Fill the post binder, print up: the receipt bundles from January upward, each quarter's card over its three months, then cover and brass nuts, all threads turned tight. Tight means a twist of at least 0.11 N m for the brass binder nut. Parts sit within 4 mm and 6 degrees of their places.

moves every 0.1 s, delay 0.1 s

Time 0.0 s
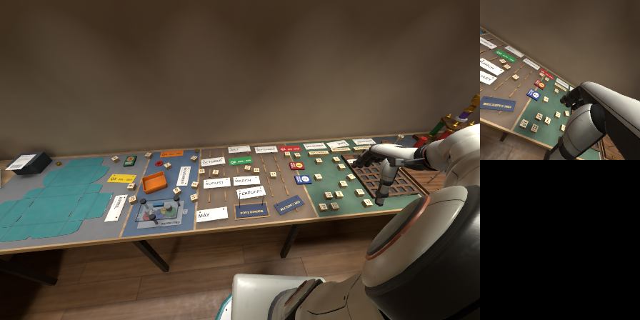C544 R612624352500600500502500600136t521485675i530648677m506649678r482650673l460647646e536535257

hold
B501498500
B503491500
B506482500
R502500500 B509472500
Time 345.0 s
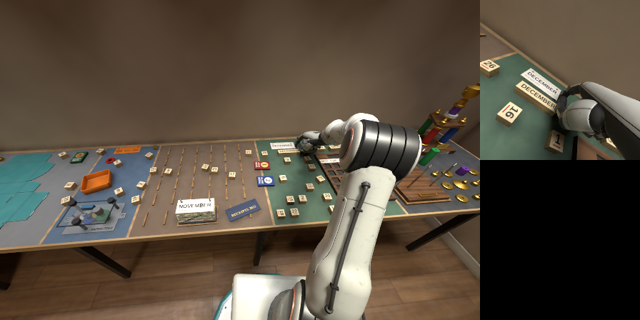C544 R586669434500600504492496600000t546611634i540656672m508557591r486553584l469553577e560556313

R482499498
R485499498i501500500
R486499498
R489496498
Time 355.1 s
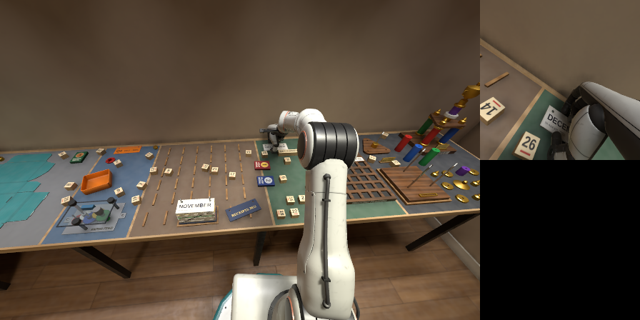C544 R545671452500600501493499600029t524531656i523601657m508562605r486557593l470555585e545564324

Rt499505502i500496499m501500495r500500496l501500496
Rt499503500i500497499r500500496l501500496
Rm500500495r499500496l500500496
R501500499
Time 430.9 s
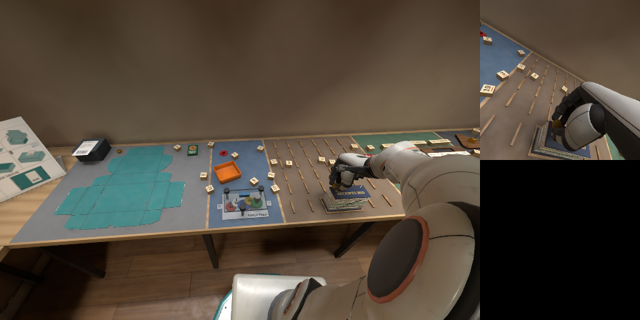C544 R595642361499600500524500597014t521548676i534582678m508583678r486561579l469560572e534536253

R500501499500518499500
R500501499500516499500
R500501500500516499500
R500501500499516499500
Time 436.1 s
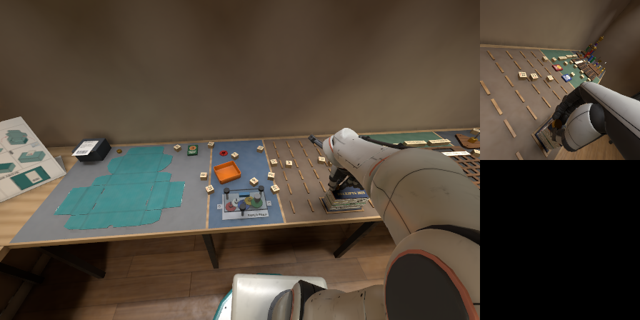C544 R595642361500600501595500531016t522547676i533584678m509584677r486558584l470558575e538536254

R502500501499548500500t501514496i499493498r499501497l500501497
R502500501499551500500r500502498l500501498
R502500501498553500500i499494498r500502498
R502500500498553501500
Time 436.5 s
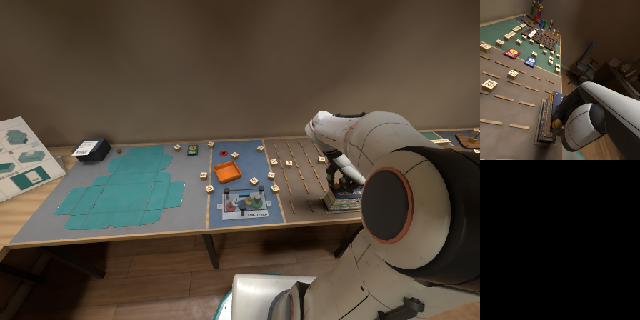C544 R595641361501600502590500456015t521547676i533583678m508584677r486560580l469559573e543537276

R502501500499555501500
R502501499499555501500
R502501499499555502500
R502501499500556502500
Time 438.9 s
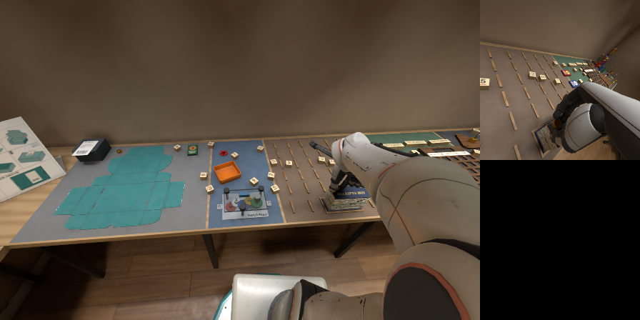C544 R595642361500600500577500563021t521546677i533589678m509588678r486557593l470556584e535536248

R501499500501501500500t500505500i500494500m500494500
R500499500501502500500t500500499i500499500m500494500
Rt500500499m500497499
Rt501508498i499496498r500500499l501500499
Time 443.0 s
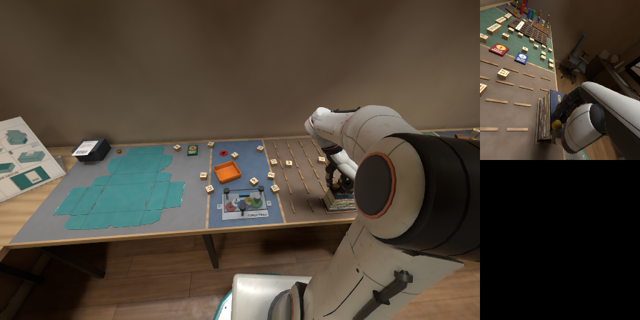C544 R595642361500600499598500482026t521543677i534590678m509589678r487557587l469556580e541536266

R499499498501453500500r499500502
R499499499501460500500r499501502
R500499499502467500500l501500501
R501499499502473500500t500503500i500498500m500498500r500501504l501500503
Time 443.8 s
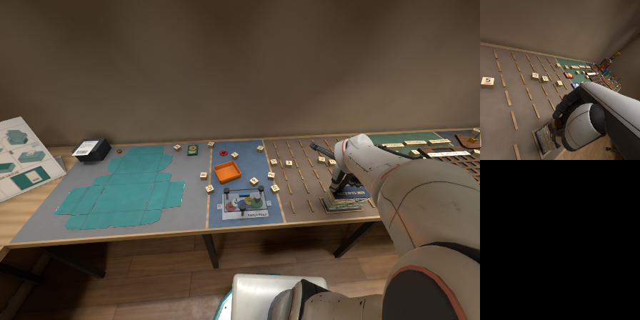C544 R595642361501600500577499564018t521546677i534586678m509585678r486557594l470556585e535536248

R501500500500502500500m500495500
Ri499500500m501500500
Rt501507499i499498499m500499499r500500499l500500498
Rt501513497i499496498m500497498r500500496l500500496
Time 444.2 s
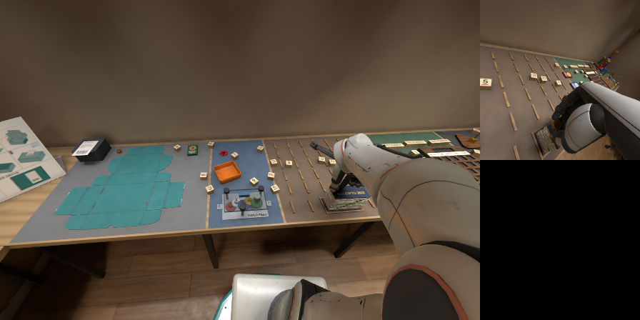C544 R595642361501600500578499562018t521544676i534584678m509582678r486557594l470556585e535536249

Rt502516496i499493498m499494497l501500496
Rr500500496l501501496
R500499500500507501500i498493498m500494497r500500496l501501496
R500500499500519501500t501514496m500495498r500500496
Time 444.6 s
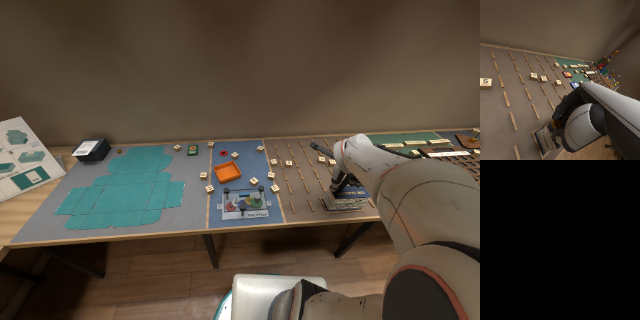C544 R595642361500600500580500561015t521547676i534584678m508581677r486557589l470556580e536536249

R500500500500527500500r500501496l500501497
R500500500499535500500i499492497r500501496l500501497
R500500500499542500500
R500500500499548500500r499501496l500501497
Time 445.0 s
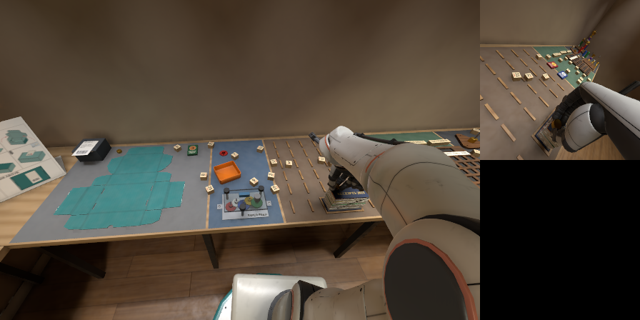C544 R595642361499600501598500519015t521547676i534584678m509581677r486558584l470558576e540535259

R500499500499551500500
R500499500498553500500
R500500500498554501500t503514496r500502498l500501498
R500501500499555501500
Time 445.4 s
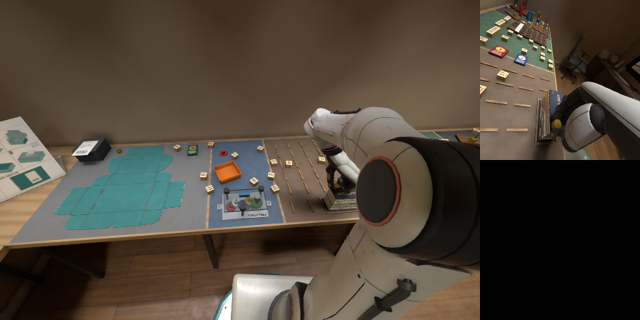C544 R595642361501600501583500444014t520547676i534583678m509581677r486558581l469559573e545539283

R500500500500555501500
R500500500500555502500
R500500500500555502500
R500500501500546502500t502509498i499496499m500496499r500501500
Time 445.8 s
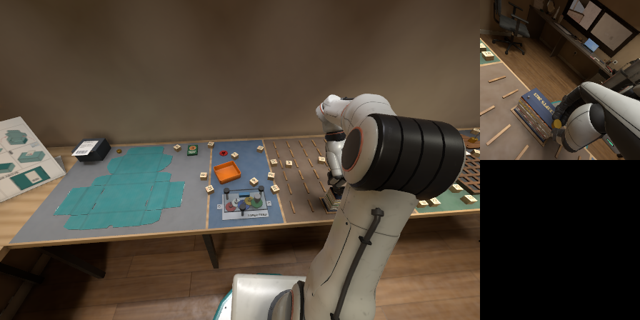C544 R594642361501600501512501401014t520547676i534583678m509581677r486560579l469560572e554546300

R501499500500523502500t500501500i500499500m500499500r500501500
Rt500499500i500501500m500501500r500499500
R500499499t500499500i500501500m500502500r500499500
R500499500500490500500t500498500i500502500
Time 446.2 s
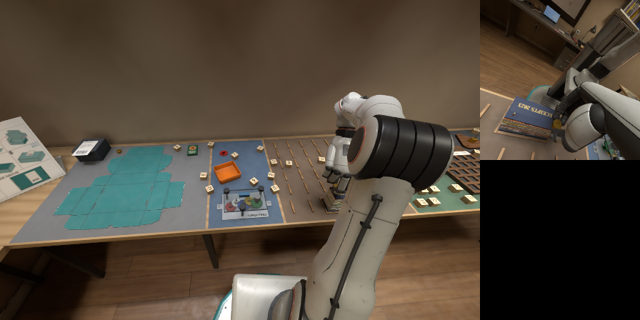C544 R594642361500600500481500402018t520545677i534585678m509583678r486560579l469560572e557548302

R501499500500468500500t500498500i500503500m500503500
R501499500500450500500t500498500
R501498499500445499500t501500500m500502499
R500498499500444499500
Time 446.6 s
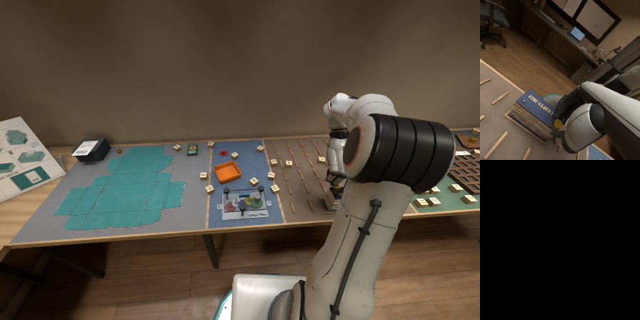C544 R595642361499600500534500406023t519543677i534588678m509586678r486560579l469560572e550543294

R499499499500445499500
R499499499501445499500r500500501l500499501
R499499498501446500500
R500499498501447500500i500501500m500502501r500499506l501498505
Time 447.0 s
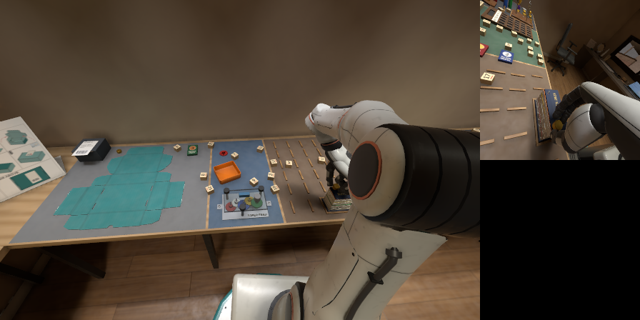C544 R595642361499600500593500463023t520543677i534588678m509587677r486559580l468559572e543536272

R500499498501449499500l501498505
R499499498502452499500r500499506l501499505
R499499499502459500500m500501500
R500499499502468500500r500499502l501500502
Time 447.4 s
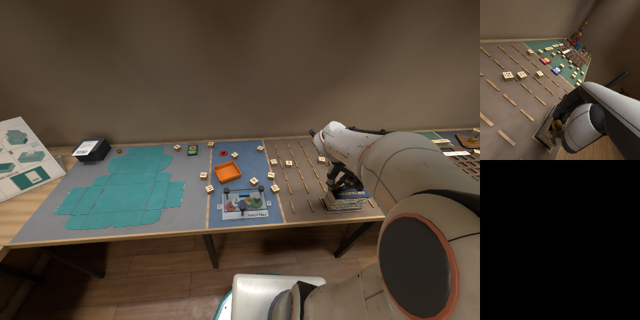C544 R595642361500600499593501537024t520543677i534589678m509589678r486558586l469557578e538536253

R501499499502474499500t501504500i499497500m500496500r500499507l501498506
R501498499501487499500t501505500i499495500m500495500
Rt501505500m500495500
Rt500499500i500495500m500495500
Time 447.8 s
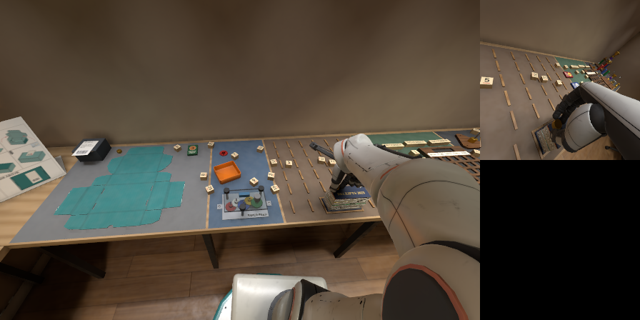C544 R595642361501600499577500564018t521546677i534586678m509585678r486557593l470555584e535536249

R501500500501502501500i500500499m500495500
Rt501506499i500498499m500499499
Rt502513497i499497499m500498498r499500497l500501497
Rt502517496i499494499m500496497r500500496l501501496
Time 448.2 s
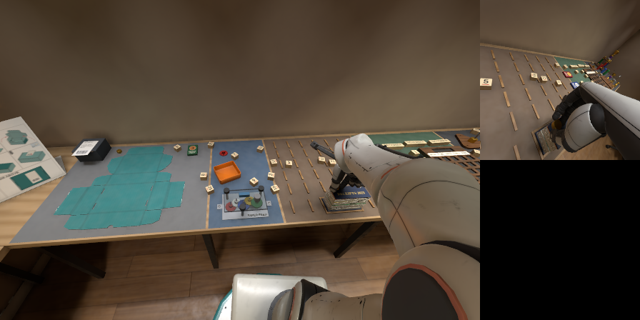C544 R595642361500600500578500562017t521545677i534584678m509583678r486557594l470555584e535536249

Rt501513497i499495499r500500496
R500500500500503500500t501514496i499494498m500494498r500500496l501501496
R500500500500514500500t502516495i499493497m500494497r500500496
R501500500500525500500r500500496l501501497
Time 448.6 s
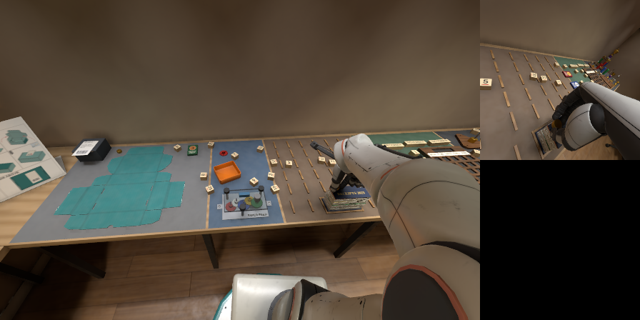C544 R595642361500600500581500558015t521547677i534584678m509583678r486557588l470557579e536536249

R501500500500532500500r500501496l500501497
R501499500499540500500r500501496l500501497
R501499500499547500500
R501500501499550500500i498494498r499501497l500501497
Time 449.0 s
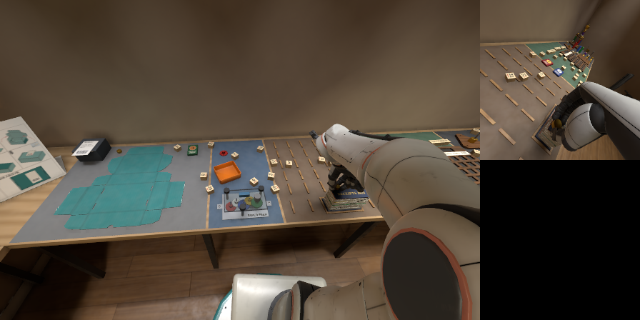C544 R595642361500600501600500508015t521547677i534584677m509583677r486558583l470558575e541535262

R501500501499552500500
R501500500498554501500
R501501500498554501500m499494498r500502498l500501499
R500501500499555501500
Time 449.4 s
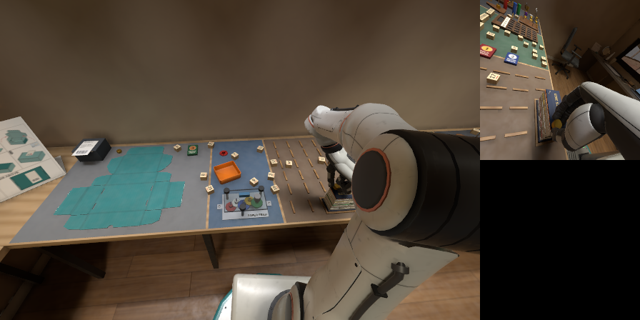C544 R595642361501600501575500433015t521547677i533584677m509583677r486559581l469559573e546540287

R500501500499555501500
R501500499500556502500
R501500500500553502500t502512497i499495499m500495498r499501499
R501499500500533501500t501505499i500498499m500498499r500501500
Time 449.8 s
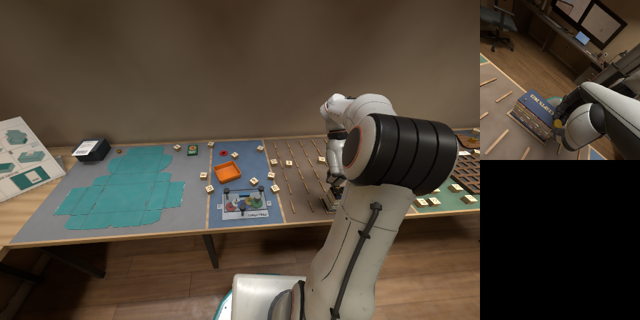C544 R595642361501600501500501400015t521548676i533584677m509583678r486560580l469560572e556548301

Rt500499500i500500499m500501500r500499500
R500499498500500501500t500499500i500501500r500499500
R501499499500495501500t501498500i500502500m500501500
R500499500501478500500t501498500i500503501m500502500
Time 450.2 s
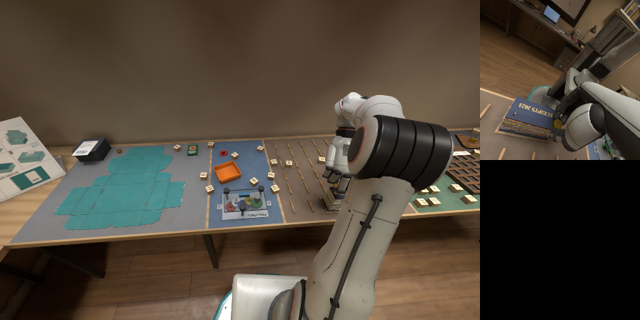C544 R595642361500600500482500402019t520545677i534585677m509585678r486560580l469560572e557548303

R499499500501457500500t501497500i500503500m500503500
R499498500500446499500t500498500i500501500
R500498499500443499500m500502500
R500498499500443499500i500501500m500502500r500499502l500499502
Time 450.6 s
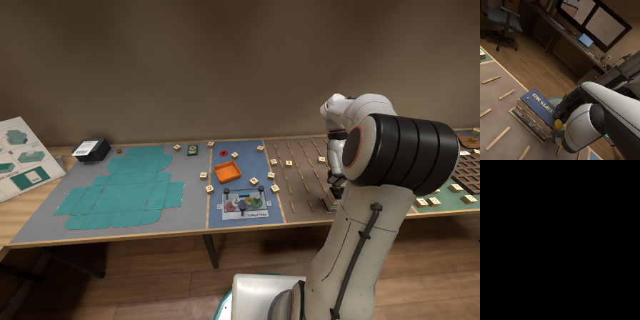C544 R595642361500600501546501411024t521543677i534588678m509588678r486560580l469560572e548542291

R499499499500445499500r500498508l501496504
R499499499500446499500l500498506
R499499498501446499500t500501500l502497505
R500499498501449500500r500500503l501499507
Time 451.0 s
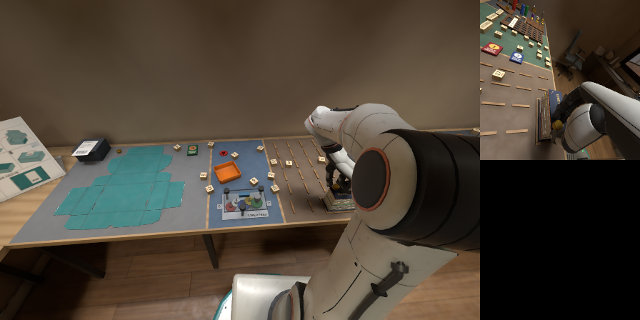C544 R595642361500600499597500476025t521543677i534589678m509589678r486557587l469557577e542536268

R500499498501451500500r500500503l501499506
R500499499502456499500r500500503
R499499499502464499500r500500503
R499499499502471500500t501501500m500498500r500500504
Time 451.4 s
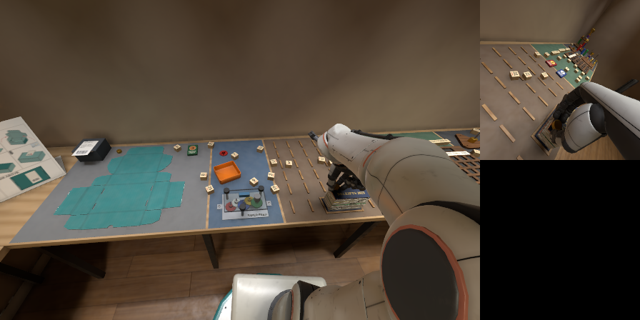C544 R595642361500600499589500545025t521543677i534589678m509589678r486557591l470555584e537536251

R501499500502482500500i500496501m500494500
R502498500t500501500
Ri500495500m500494500
R500499499500502500500i500493500m500494500
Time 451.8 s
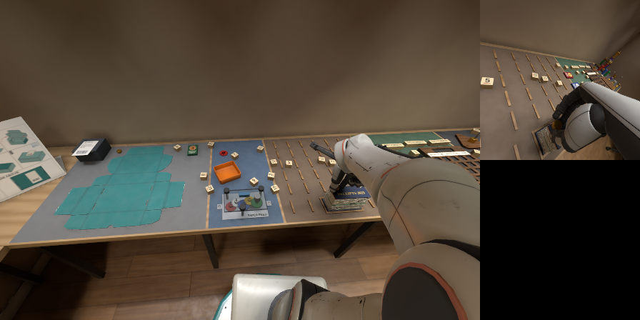C544 R595642361500600500577500564020t521543677i534585679m509584678r486557594l470555584e535536249

R500500500500502500500i500494500m500498500
R500500500t500505499i499498499m500498498r500500499
Rt501512497i499497498m500496497r500500496l500501498
Rt502517495i499495497m500493496l501501496
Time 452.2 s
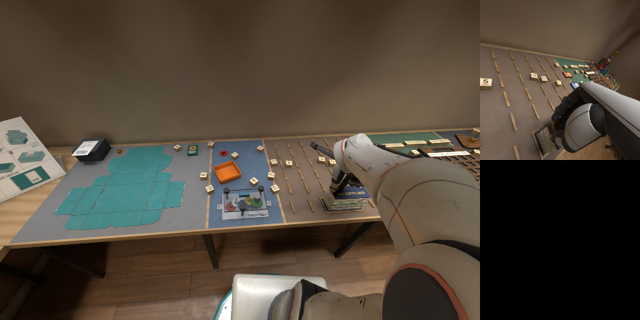C544 R595642361500600500578500562017t521544677i534582679m509582678r486557594l470555584e535536249

Ri499493498m500492497r500500496
R500499500500510500500t502516496i498493498r500500496l501501496
R500499500500523501500t502515496m499492497r500500496l501501497
R501500500500530500500i498492497r500501496l501501497
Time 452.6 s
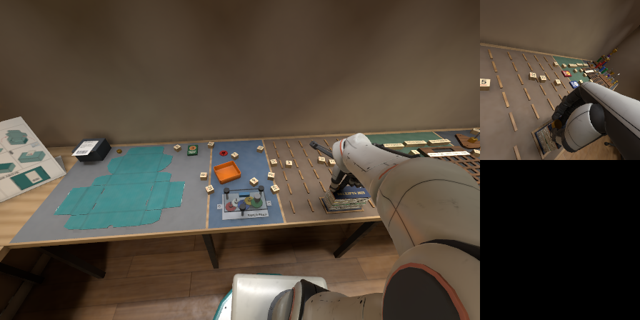C544 R595642361500600500585500553015t521546676i534583678m509582678r486557588l470557579e537536251

R501500499499538500500r500501496l500501497
R501499499499545500500
R502499500499549500500t500515496r499501496l500501497
R502500500499551500500
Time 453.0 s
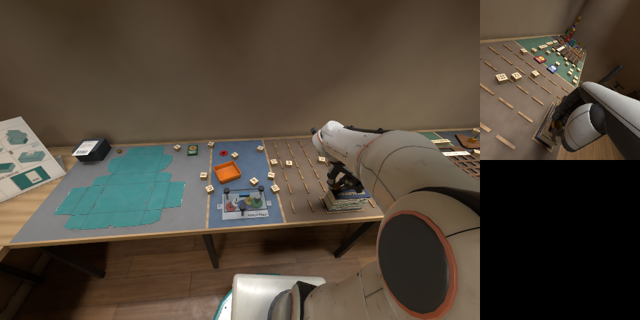C544 R595642361500600501600500495015t522546677i533582678m508581678r486558584l470558576e542536267

R501500499499553501500r499501497l500501497
R501500498498555501500
R501501499498556501500i499494498r500502498
R500501499499556501500
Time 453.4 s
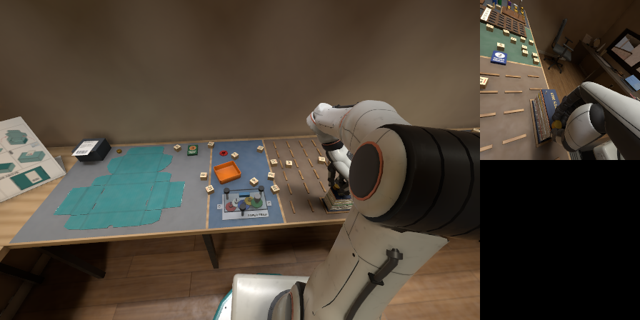C544 R595642360501600501564501423015t521545677i533581678m508581678r486559580l469559573e548541290

R500500498499555501500
R500500498499555501500
R500500499500540501500t501507498i499497499m500497499
R501500499500518501500t500499500i500501500m500499500
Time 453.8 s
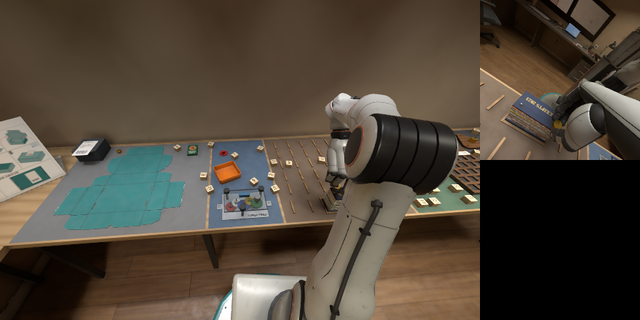C544 R595642360501600500488500401015t521546677i534581678m508581678r486560580l469559572e557548301

Rm500501500
R501500499500498501500t500499500i500502500m500502500
R500499500500483501500t501499500i500503500m500503500
R499499502500462500500t501498500i500504500m500503500
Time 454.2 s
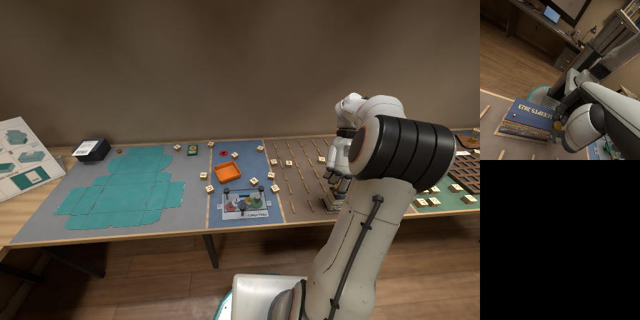C544 R595642360500600500485500401020t520542677i533583678m508583678r486560580l469559572e556548301

R498499502501448500500t501497499i500504500m500503499
R499498501501443500500t500499499i500503500m500503499r500499501l500500501
R499498499500443499500t500501500m500502500
R499499499500444499500t500502500i500502500m500503500r500499502l500499502
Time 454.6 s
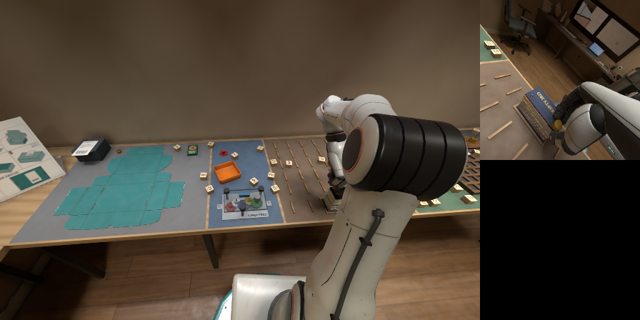C544 R595642361499600500559501419026t521540676i533587678m508587677r486560580l469559573e547540288

R500499499501445499500t500502500r500498509l501496505
R499499498501445499500t500502500l502496506
R499499498501448499500r500499505l501498507
R499499499501450500500r500500503
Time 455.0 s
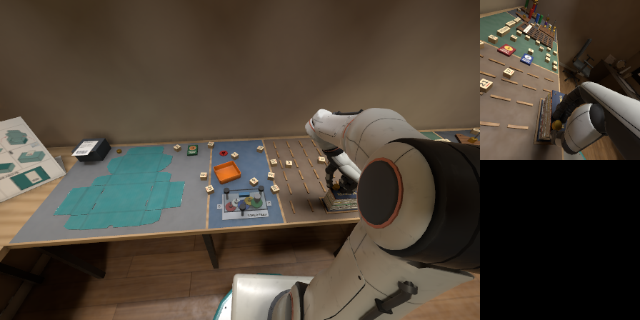C544 R595642361499600499599501489026t521542677i533589678m508589678r486557589l470555579e541535264

R499498499502454500500r500500503l500501504
R500498499502462499500l501500503
R500499499502468499500r500500503
R500499499502477500500t500505500i500496500m501496500
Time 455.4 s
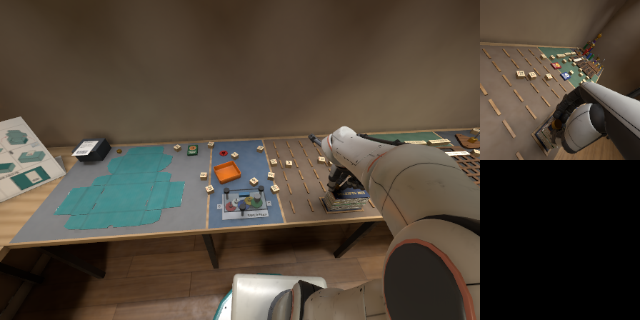C544 R595642361500600499586501551025t521543677i533589678m508589678r486557592l470556584e536536250

R501498499502490500500l500500501
Rt500505500i500496500m500496500
R500499500501502500500t500500499i500501500m500496500
Ri500501500m500496500
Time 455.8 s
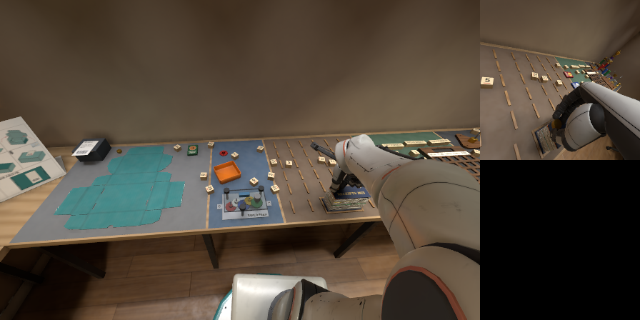C544 R595642361500600500578500563019t521546677i534586678m509585678r486557593l470555585e535536248

R500500500m500499500
Rt501507499i500497499m500499499l500500499
Rt501512498i499494499m499497498r500500496l501500496
Rt501509499i499496499m500498499
R500500500499506500500r500500496l501501496
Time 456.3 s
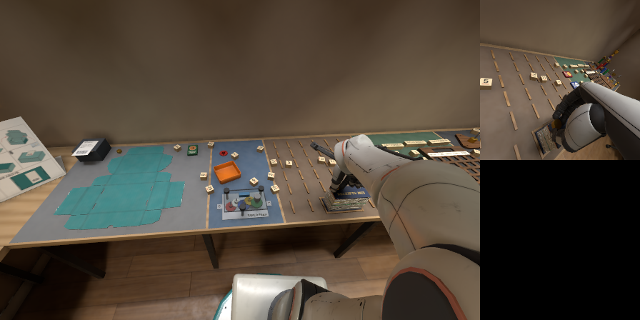C544 R595642361500600501578500562017t521547676i534586678m509584677r486557591l470555582e535536248

R500500500499518500500t501509498i499496499m500497499r500500496l501501496
R500500500500527500500t502510497i499495498m500496498r500500496
R501500500500534500500t502512497i499494499m500495498r500501496l500501497
R501500501499542500500t502513496i499493498r499501496l500501497
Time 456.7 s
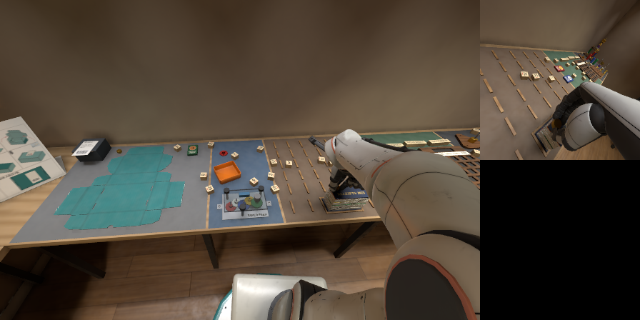C544 R595642360500600501593500536016t521548677i533586678m509583677r486557586l470557578e538536254

R501500501499547500500t502515496m499495498r499501496l500501497
R501500501499551500500m499497499r499501496l500501497
R501500501498554500500i499493498l500501497
R501501501498554501500r500502498l500501498
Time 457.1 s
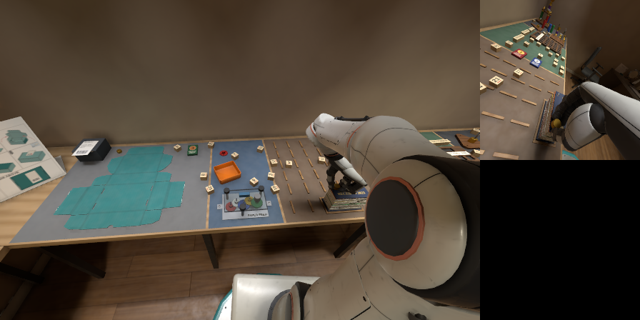C544 R595642361500600502593500463015t520548677i534585678m508581677r486558581l469558574e544537277

R501502500499554501500
R502501500499556501500
R502501500499556501500t505515496r499502499
R502501500499556501500
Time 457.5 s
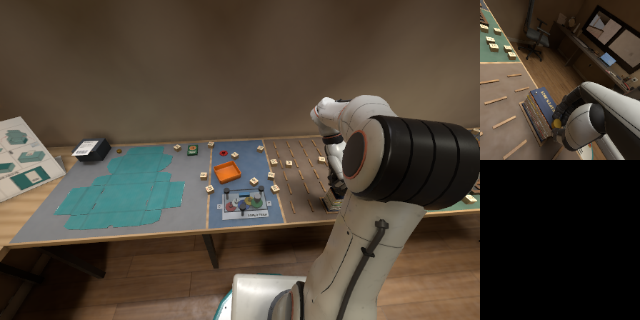C544 R595642361501600501535501406014t519548677i534585678m508582677r486560580l469559572e552544297

R502501499499548501500t503510497i499495498m500498499r500501499
R502500499500527501500t501502500i500499500m500499500r500499500
Rt500499500i500501500m500501500
R502500498500499501500t501498500i500502500m500501500
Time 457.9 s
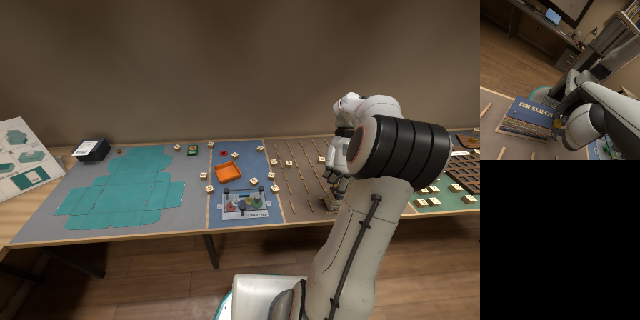C544 R594642361501600500481500402016t518547677i534586678m508583677r486560580l469559572e558549303

R501500498500491501500t501498500i500502500m500502500
R500499499501471500500t501498500i500503500m500502500
R500498499501452500500t500498500m500503500
R499498498500444500500m500502499
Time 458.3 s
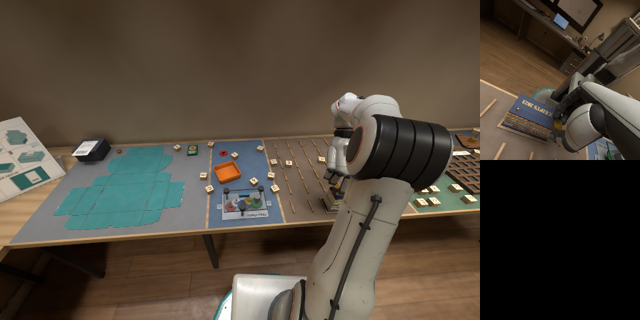C544 R595643361500600501511501401022t519544677i534588678m508586677r486560580l469559572e552545298

R499499498500444499500t500499500m500502500r500499502l500499502
R499499499500444499500t501500500m500502500r501497504
R500499499500444499500r501497504l500499502
R500499499501445499500t502500500m501501501r500499508l501498508
